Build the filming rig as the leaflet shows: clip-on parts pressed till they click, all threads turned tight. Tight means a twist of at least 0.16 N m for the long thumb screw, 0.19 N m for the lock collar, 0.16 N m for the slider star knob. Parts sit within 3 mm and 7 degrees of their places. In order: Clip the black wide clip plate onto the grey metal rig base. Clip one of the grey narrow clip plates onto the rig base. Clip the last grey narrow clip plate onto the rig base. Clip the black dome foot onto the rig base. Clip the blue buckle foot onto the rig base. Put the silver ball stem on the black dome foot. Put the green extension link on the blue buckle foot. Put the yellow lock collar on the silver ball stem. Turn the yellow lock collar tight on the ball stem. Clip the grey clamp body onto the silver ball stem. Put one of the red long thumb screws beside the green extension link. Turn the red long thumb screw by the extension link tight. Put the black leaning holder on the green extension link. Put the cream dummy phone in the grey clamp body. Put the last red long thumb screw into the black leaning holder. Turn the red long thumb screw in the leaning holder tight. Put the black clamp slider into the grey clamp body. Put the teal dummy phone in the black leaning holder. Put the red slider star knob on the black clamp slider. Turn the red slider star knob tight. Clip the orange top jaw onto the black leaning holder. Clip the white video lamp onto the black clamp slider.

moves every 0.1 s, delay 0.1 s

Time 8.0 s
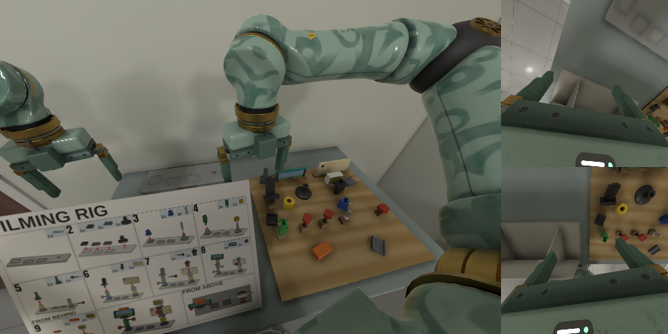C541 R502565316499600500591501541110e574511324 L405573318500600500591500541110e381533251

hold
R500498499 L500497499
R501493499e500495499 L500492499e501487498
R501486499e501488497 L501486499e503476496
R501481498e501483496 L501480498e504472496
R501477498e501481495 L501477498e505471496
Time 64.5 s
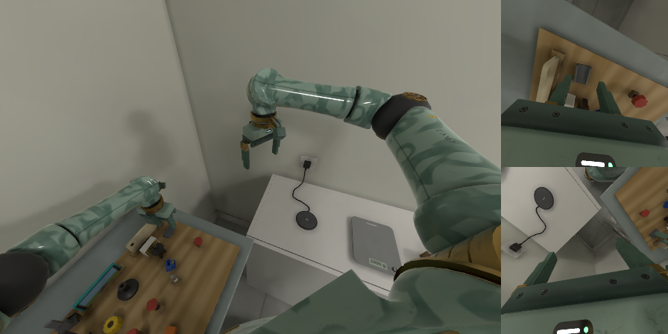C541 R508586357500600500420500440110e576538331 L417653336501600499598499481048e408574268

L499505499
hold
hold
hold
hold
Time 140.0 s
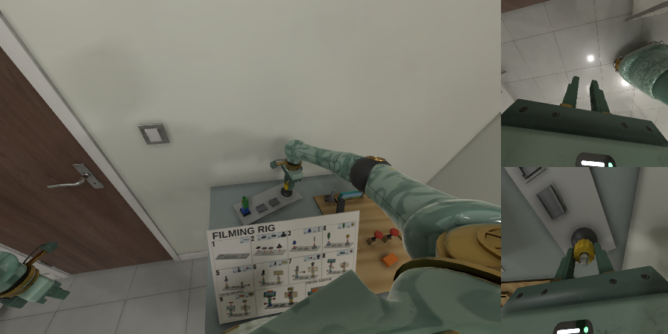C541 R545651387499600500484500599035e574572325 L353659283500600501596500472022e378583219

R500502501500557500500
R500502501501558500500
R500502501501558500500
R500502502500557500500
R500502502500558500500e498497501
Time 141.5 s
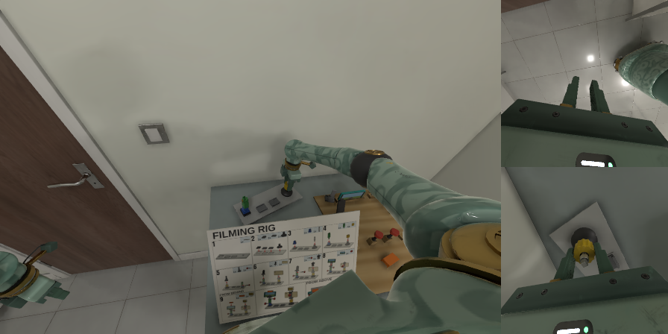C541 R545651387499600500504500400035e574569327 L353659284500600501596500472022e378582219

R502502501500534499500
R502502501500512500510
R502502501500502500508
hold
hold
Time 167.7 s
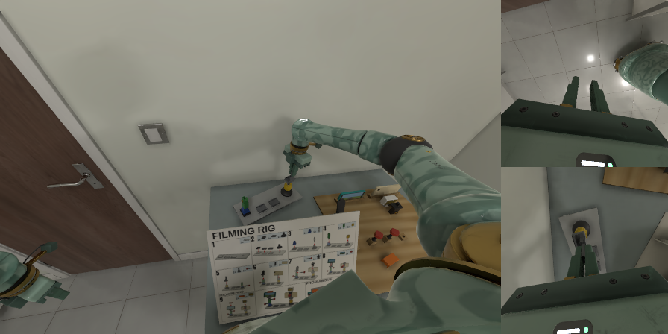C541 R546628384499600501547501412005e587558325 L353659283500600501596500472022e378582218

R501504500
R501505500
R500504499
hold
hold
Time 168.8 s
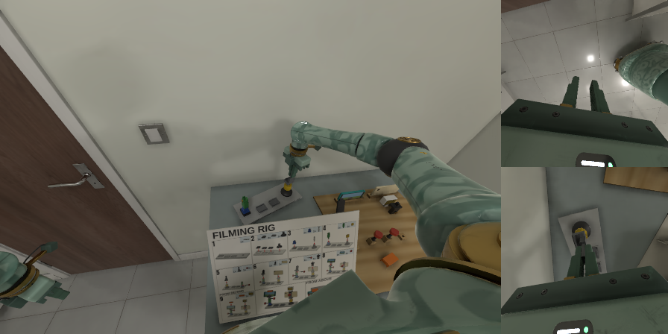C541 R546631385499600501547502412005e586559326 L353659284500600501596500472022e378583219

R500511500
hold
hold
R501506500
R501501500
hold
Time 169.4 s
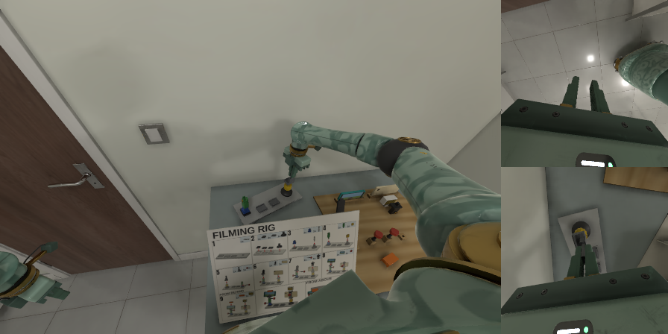C541 R546631384499600501547502412005e586559325 L353659284500600501596500472022e378583219

R500500500500499500515
hold
hold
R500500500
hold
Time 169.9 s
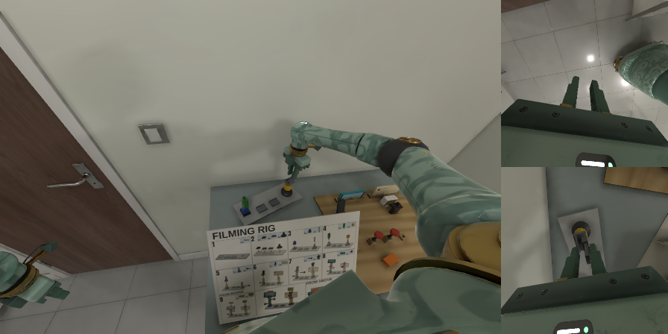C541 R546631384499600501548501412020e586559325 L353659283500600501596500472022e378582218

hold
R500489500
R500478500
R500476499
R500479499
R501488500
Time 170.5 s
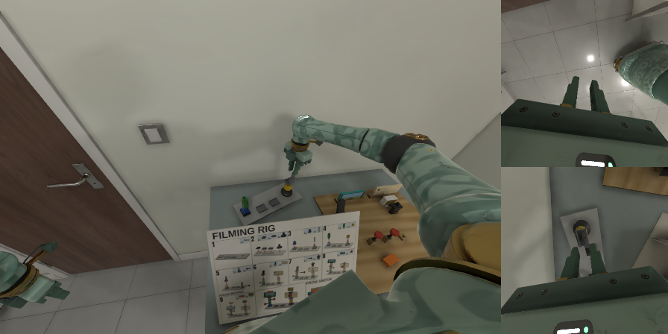C541 R546624384499600501548502412020e588556325 L353659283500600501596500472022e378582218

hold
hold
hold
R500499499
B499498494
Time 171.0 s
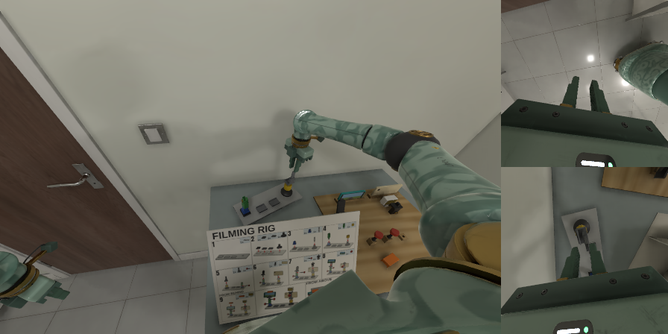C541 R546621384499600501548501412020e588555325 L353659283500600501596500472022e378582218

B498495484
B496492472
R502501500 B495489462
B493487452
B492484444
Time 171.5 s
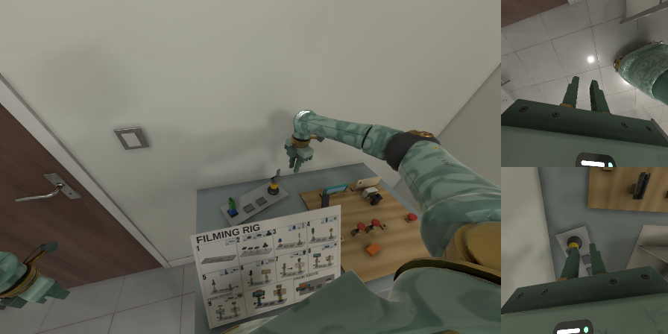C541 R546621384499600501548501412020e586555327 L353659283500600501596500472022e378582216

B491482437
B490481431
B488479426
B488478424
B488479423
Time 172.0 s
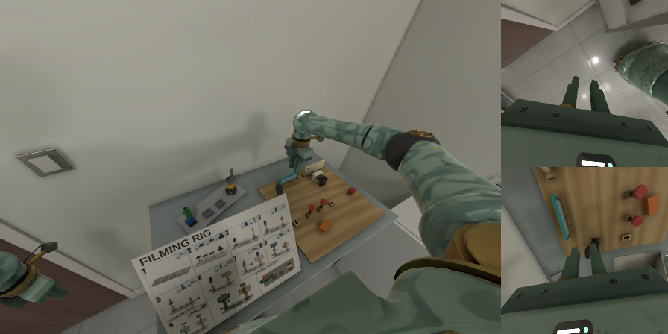C541 R546621384499600501548501412020e584555327 L353659283500600501596500472022e377582215

B489479424
B489480427
B490481432
B491482437
B492484444
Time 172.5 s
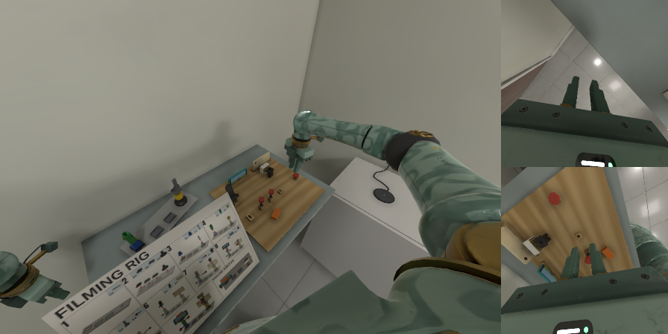C541 R546621384498600501548501412020e585555327 L353659283500600501596500472022e377582215

B493487453
B495490463
B497493474
B498495485
hold
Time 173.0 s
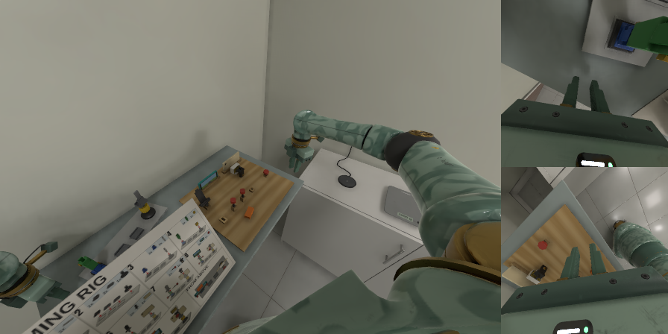C541 R546621384498600501548502412020e587555325 L353659283500600501596500472022e378582218

hold
hold
hold
hold
L506486497500500500520
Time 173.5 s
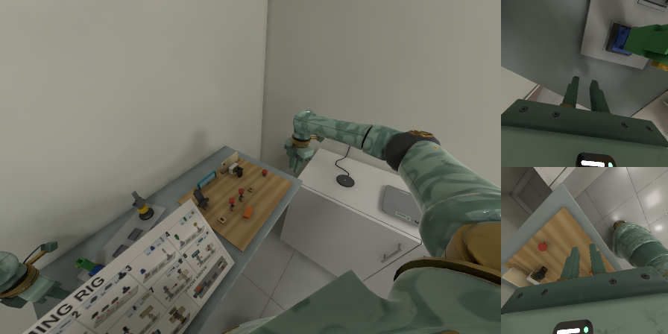C541 R546621384499600501548501412020e588555325 L353659283500600501596500472022e378582218

L512471495
L521461499
L530457506
L538460517
L543467526
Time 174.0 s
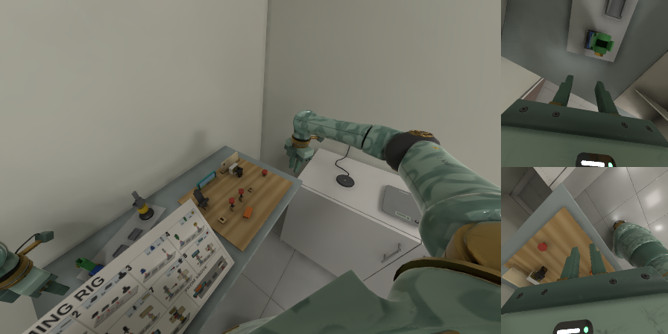C541 R546621384499600501548501412020e588555325 L363641285500600501596501473042e374577213

L545474533
L546479537
L546480538
L545481537
L545481537
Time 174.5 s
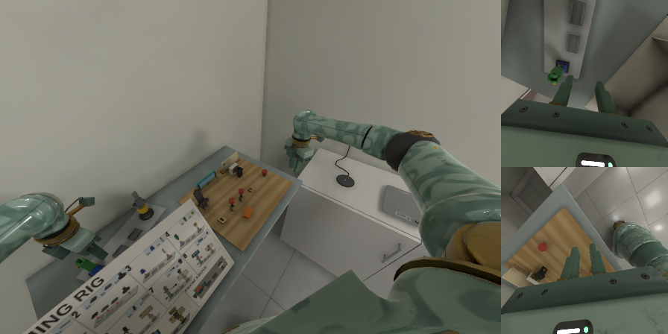C541 R546621384499600501548501412020e588555325 L388628303500600501596500472042e377576229

L545481536501503499500
L545481537505515501500
L545481539509528503500
L545480540511536505500e526505529
L545480540512539507500
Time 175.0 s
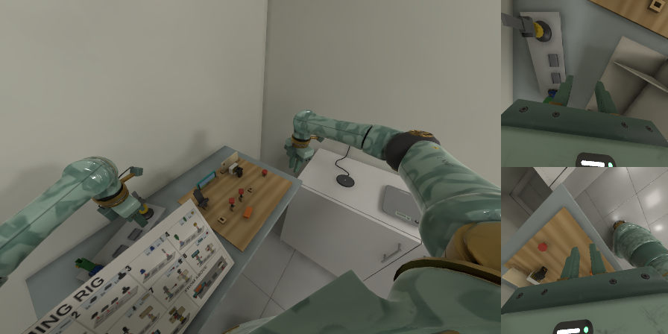C541 R546621384499600501548501412020e588555325 L414618325499600510584506446042e388575251

L544481541512539509500
L543481541512538511500
L544481540512539513500
L544481540512539515500
L545483539511538517500
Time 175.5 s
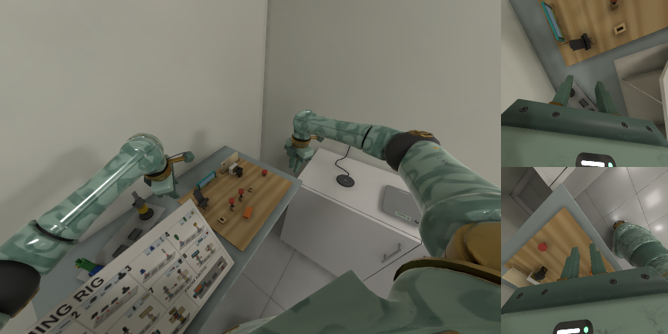C541 R546621384499600501548501412020e588555325 L438608347495594533522533408042e405574266

L547487537511537519500
L549500529511537520500
L548515518511536522500
L540531503511535524500
L533544491510534526500
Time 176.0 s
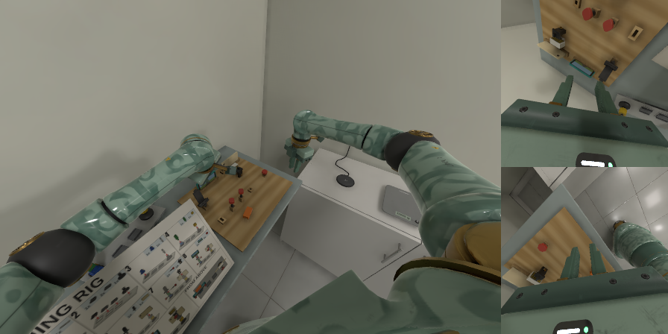C541 R546621384499600501548501412020e588555325 L464608362491583555445542428042e422570276

L528550484509532528500
L525551482509530528500
L523547485508527526500
L520541490506522523500
L512531499503513514500
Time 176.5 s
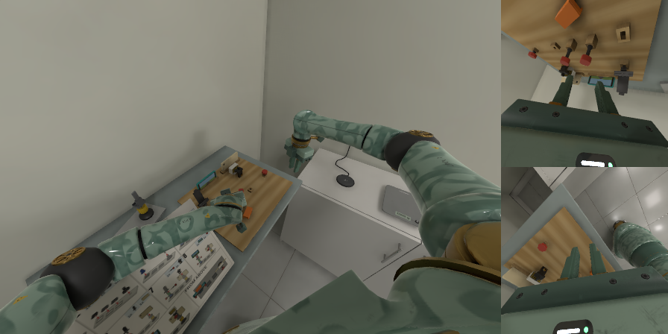C541 R546621384499600501548501412020e588555325 L479635355488567574403508477042e428580273

L503520507501504505500
L499510506
L499503502500500500500
hold
L500499499
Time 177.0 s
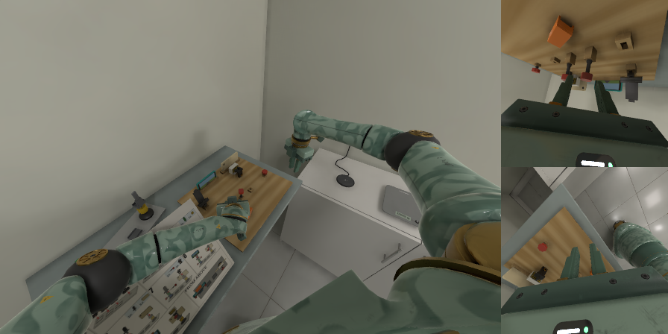C541 R546621384499600501548501412020e588555325 L481642357488564576401499485042e434582273

hold
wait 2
L497504504
L494509509
L496510511
L498509511
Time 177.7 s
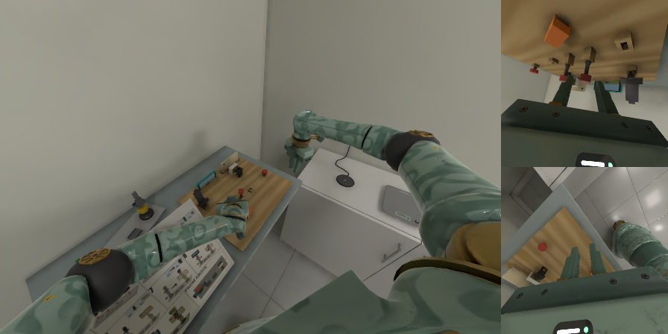C541 R546621384499600501548501412020e588555325 L479644359488564576401499485042e436582273

L498509510
L498508509
L499504506
hold
hold
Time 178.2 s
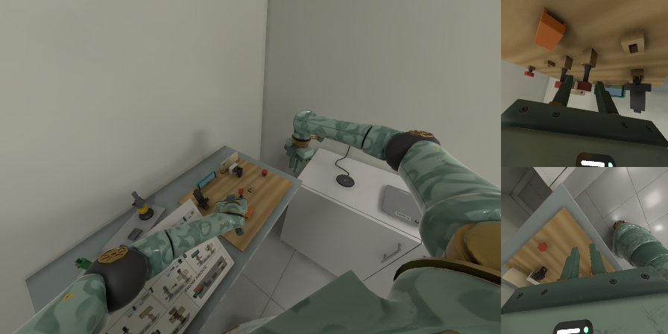C541 R546621384499600501548501412020e588555325 L478649364488564576401499485042e442582273

L500499499500500499460
L500499499500500499460
L500500500500500500473
hold
hold
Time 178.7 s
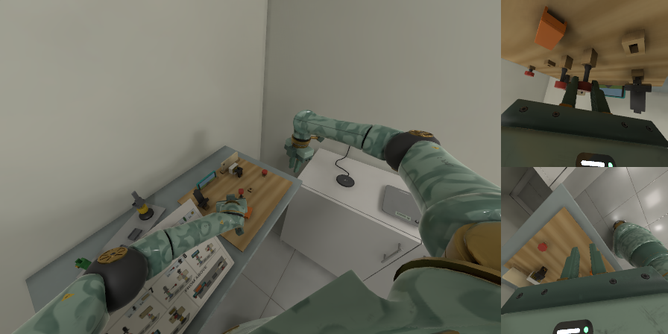C541 R546621384499600501548501412020e588555325 L478649365488564576401500485023e442582273

hold
L500487499
L499474500
L496467502500498497500
L492463505500495493500e479484507
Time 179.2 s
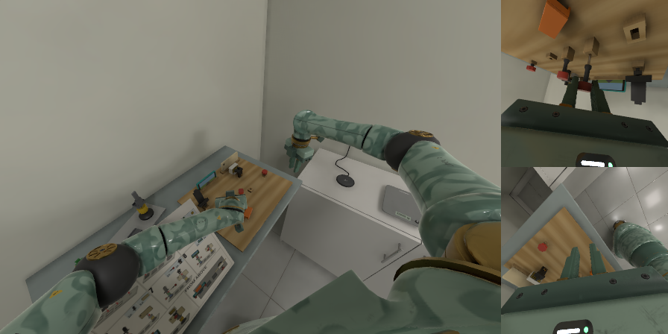C541 R546621384499600501548501412020e588555325 L478642365488564576401501484023e438581274

L484457511501491486500
L477452517501488480500
L474448519500486478500
L473447518500485477500
L469450513500485477500
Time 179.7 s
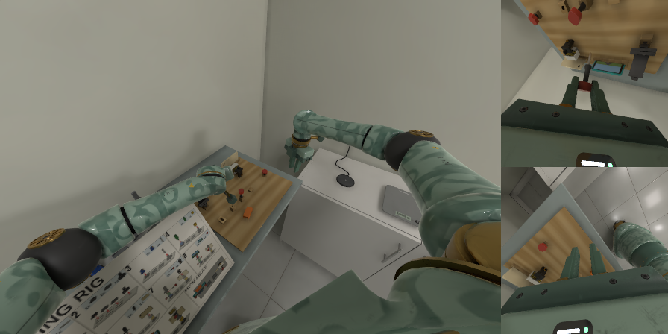C541 R546621384499600501548501412020e588555325 L468616372494567574412532465023e425571277

L463457505499484477500
L457477487498484477500
L454497470498485477500
L456512459498484477500
L459520456497484478500
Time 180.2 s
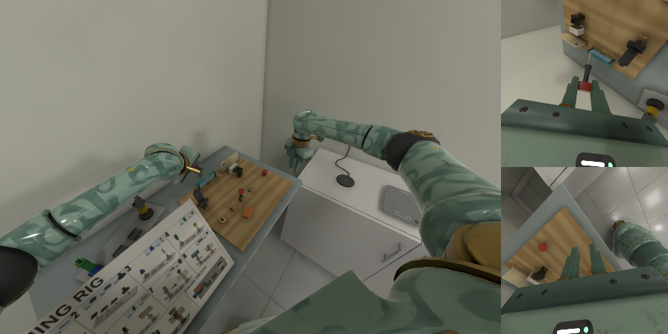C541 R546621384499600501548501412020e588555325 L445602366503569572449563442023e405569269

L461524455496484478500e462517453
L462524455496484478500
L463524455495484478500
L462524455494484477500
L462524455494484478500
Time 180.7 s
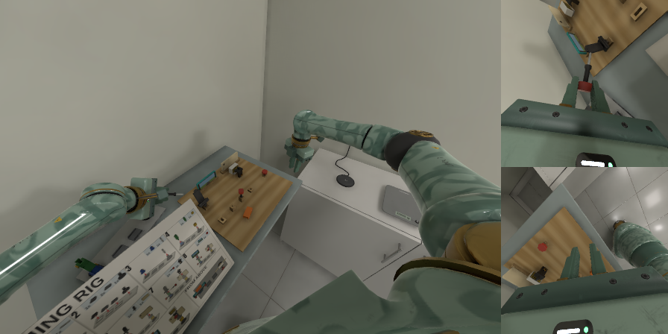C541 R546621384499600501548501412020e588555325 L424614342511571569499570428023e385578243

L462524455494484478500
L462524455493483478500
L462524455493483479500
L464523455493484480500
L465522454493484480500
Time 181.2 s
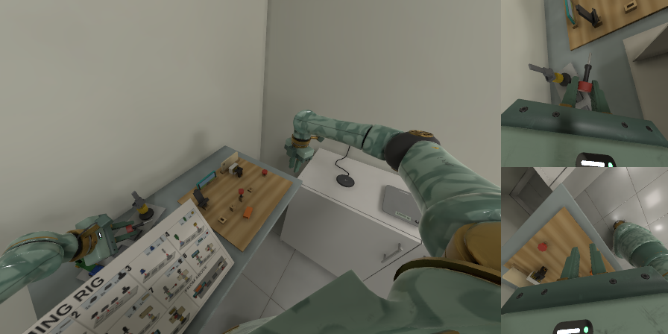C541 R546621384499600501548501412020e588555325 L402627318520573566548551429023e374576215

L464522455492484480500
L462522455491484479500
L462522456490483480500
L462522456490483480500
L462523457490483480500
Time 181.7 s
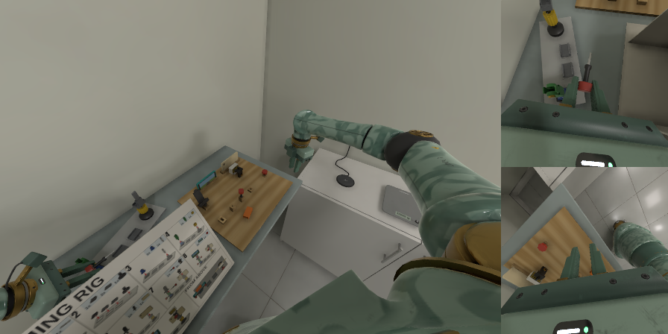C541 R546621384499600501548501412020e588555325 L381639293528574561582515445023e370567196

L463524460490483481500
L468529471490484482500
L475532484491486484500
L487526501494491490500
L497515512497496496500
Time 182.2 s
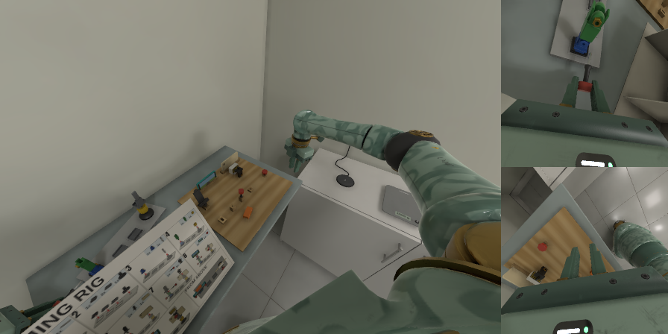C541 R546621384499600501548501412020e588555325 L364655278536573558593477471023e373571193

L501506511498499499500
hold
hold
hold
hold
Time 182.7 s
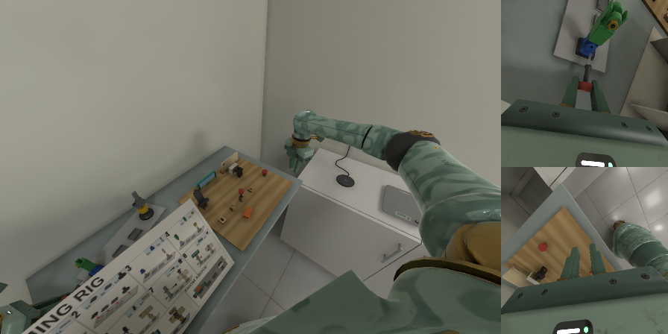C541 R546621384499600501548501412020e588555325 L363657281536574557593475474023e374576198

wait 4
L500499500
L499497500
L500497501
L501498503
L501499504
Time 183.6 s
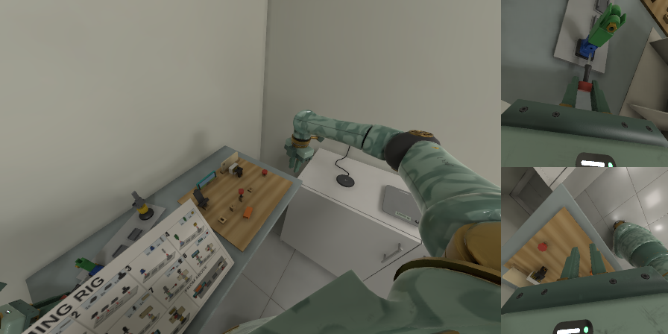C541 R546621384499600501548501412020e588555325 L363657282536574557593475474023e374575198

L501500505
L502500505
L502499505
L502499505
L502499506501500500500
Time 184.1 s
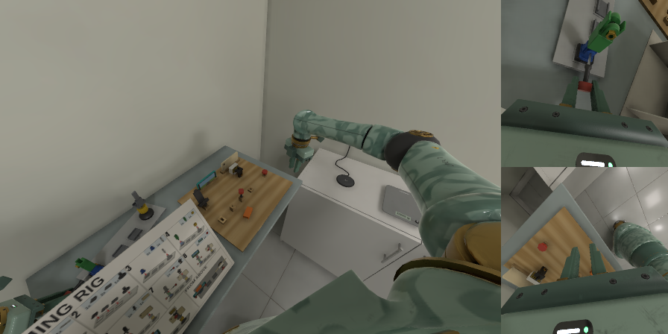C541 R546621384499600501548501412020e588555325 L364656284536574557593475474023e374576200

L502500505
L502499505
L502499505
L502500505
L502500505
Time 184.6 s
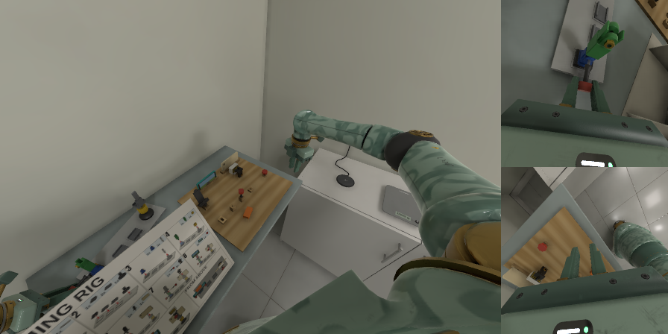C541 R546621384499600501548501412020e588555325 L365656287536574557593475474023e374577202

L502499505
L502499503
L501499501
hold
hold
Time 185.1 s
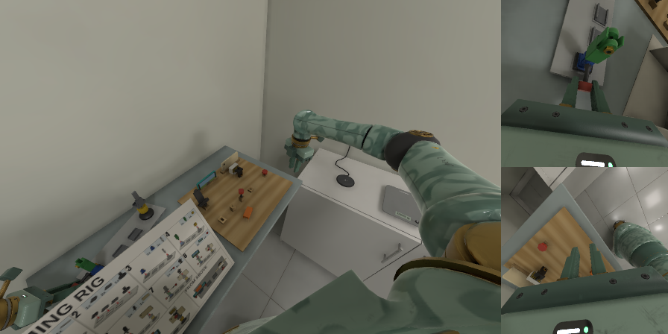C541 R546621384499600501548501412020e588555325 L365656289536574557593475474023e374577203

L500500501503500511500
L499500501506500522500
L499501501507500524500
L499500501507500523500
L500500500506500519500
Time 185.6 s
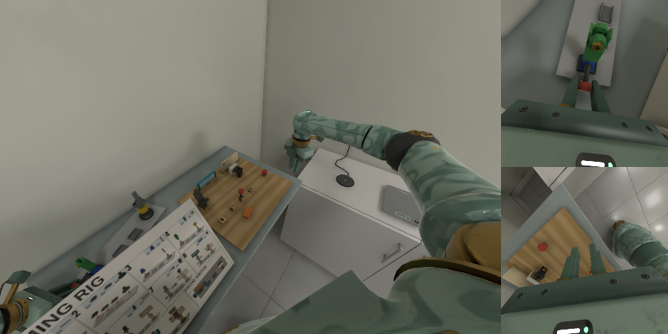C541 R546621384499600501548502412020e588555325 L364657289511577563596507474023e372573198

L502500501505501513500
L503499501504501511500
L503499502504501511500
L502499501504501508500
L502499501502501503517
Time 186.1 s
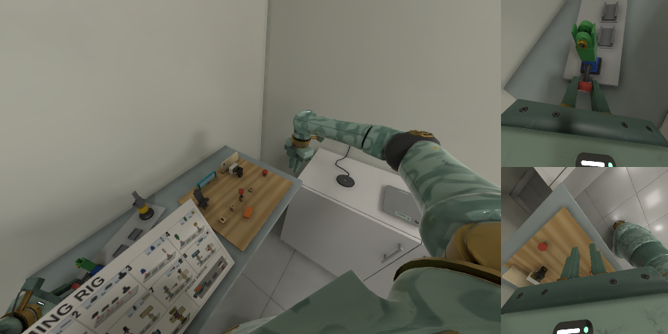C541 R546621384499600501548501412020e589555325 L364656289492572569591534475023e375575193

hold
hold
hold
hold
L499500499492498498500
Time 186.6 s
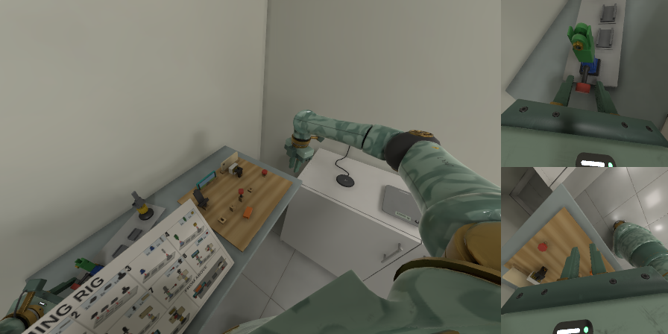C541 R546621384499600501548501412020e588555325 L364656290492571570590535475040e375576192

L499499498482497494500
L499499497476496492500
L500498496473496492500
L501498496473497492500
L501497496474497491500
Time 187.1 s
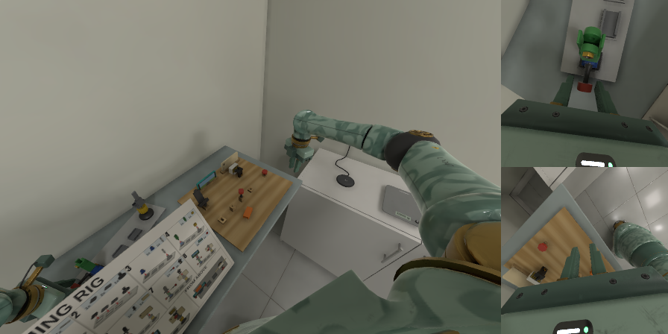C541 R546621384499600501548501412020e588555325 L364656288498592538595514472040e372572201

L501497497482498494500
L501497499492499497500
hold
hold
hold
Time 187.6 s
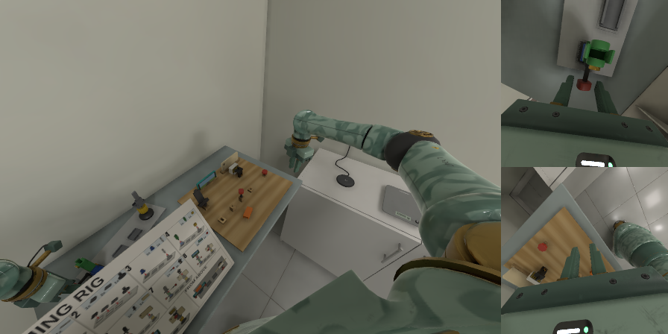C541 R546621384499600501548501412020e588555325 L365655287505598518596501473040e372573211

hold
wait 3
L495501501
L491505502500500501500
L493518502
L499528500
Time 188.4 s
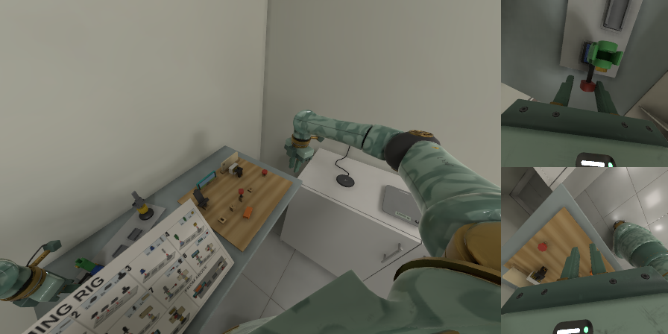C541 R546621384499600501548501412020e588555325 L363656288504598518596501473041e372574213

L507521497
L516506495500500500500
L513484495e493488492
L504470498
L494478502
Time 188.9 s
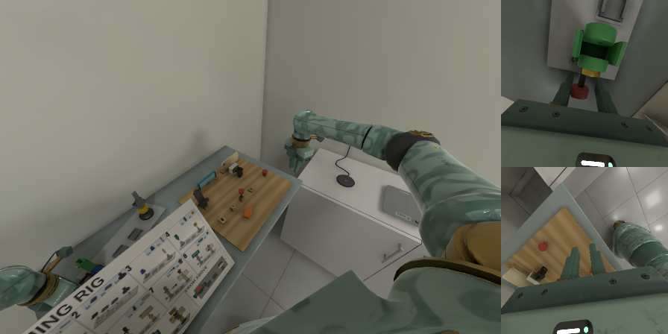C541 R546621384499600501548501412020e589555325 L366661287503598518596502473041e374575212

L486493505
L487514504
L496528501
L508522497
L515506495
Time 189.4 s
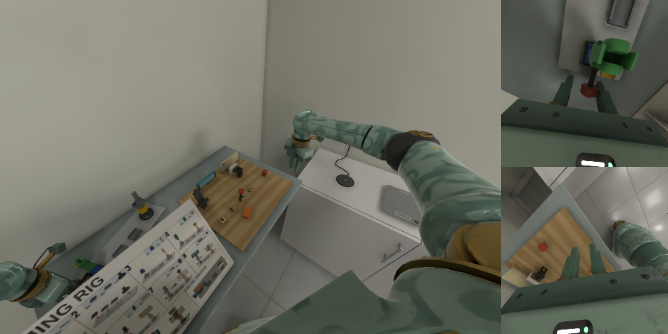C541 R546621384499600501548501412020e588555325 L362662288505598518596500472041e374576215

L513484496
L503471498
L493478502
L486493504
L487514503
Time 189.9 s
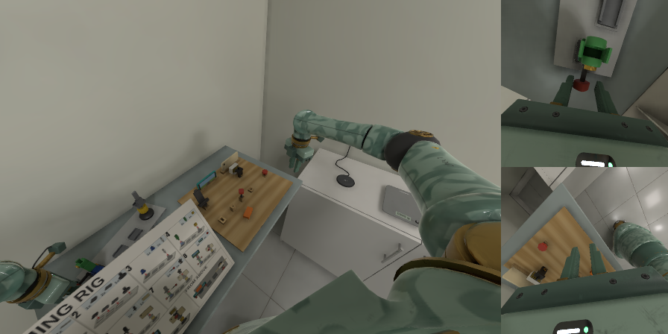C541 R546621384499600501548501412020e588555325 L365656287504598518596501472040e372573212

L496528501
L508522498
L515506496
L513484496
L504471498
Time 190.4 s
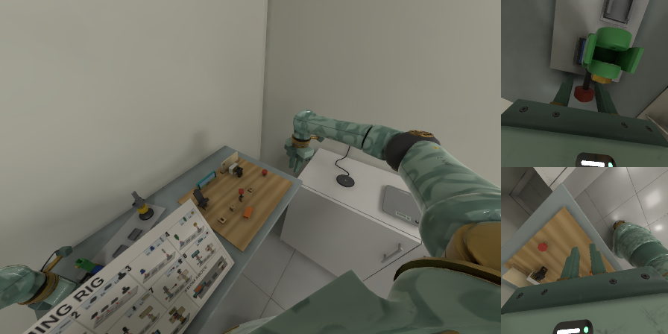C541 R546621384499600501548501412020e589555325 L366664287504598517596501472040e374577213

L493478501
L485494504
L487514504
L496528502
L507522498
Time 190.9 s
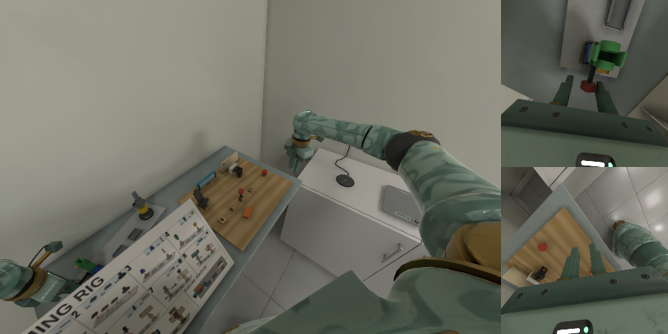C541 R546621384499600501548502412020e588555325 L362659288504598517596501472041e373575214

L516505495
L513484495
L503471498
L493478502
L485494505
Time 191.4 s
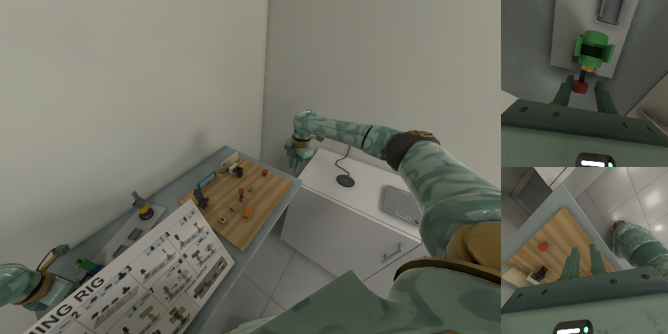C541 R546621384499600501548501412020e589555325 L367658287504598518596501473040e373574211

L487515504
L496529501
L506522497
L515506494
L513484495
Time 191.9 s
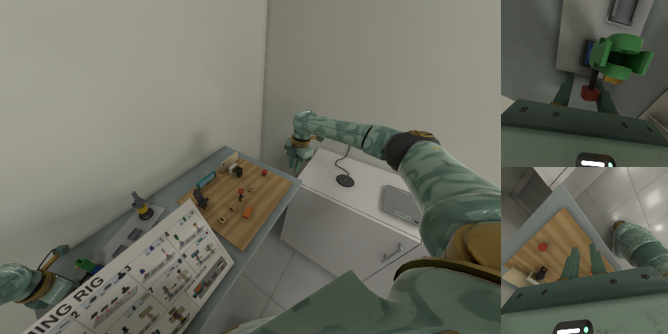C541 R546621384499600501548501412020e588555325 L364664288504598517596501472040e375578214

L504470499
L493477503
L485494505
L487515503
L496528501e507511511
